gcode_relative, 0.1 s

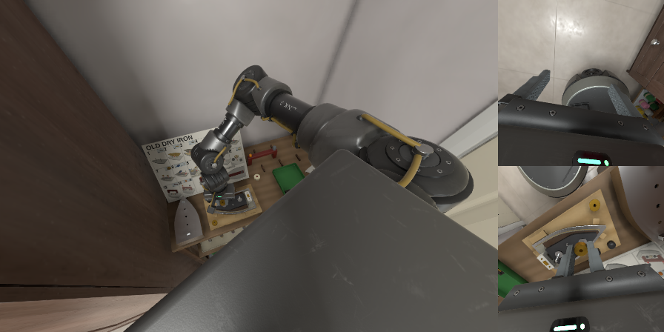R 407 -154 913, 0 0 -100, 59 81 0, 24. L -57 452 570, 0 0 -100, 93 -36 0, 110. Base. Head -40 55. Camera 105 -46 1609, 44 -37 -82, -64 -77 0

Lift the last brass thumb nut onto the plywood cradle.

T1 G91 G1 X-3.1 Y2.0 Z-1.0 A0.3 B-0.4 C-9.3 S17.6
